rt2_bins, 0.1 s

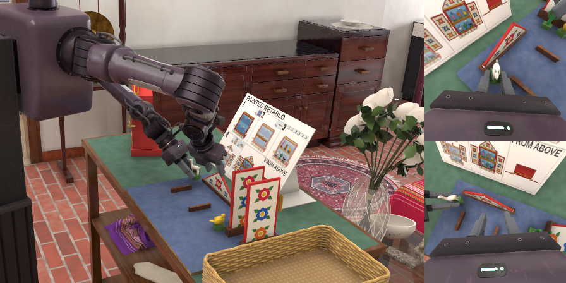R 463 -267 133, 52 10 -85, 20 -98 0, 40. L 510 -112 48, 29 -68 -68, -92 -40 0, 23. Base. Camera -583 -1343 825, 64 67 -37, 73 -68 4

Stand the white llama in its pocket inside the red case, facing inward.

0 128 128 128 128 128 128 162 117 132 130 127 128 149 254 128 128 128
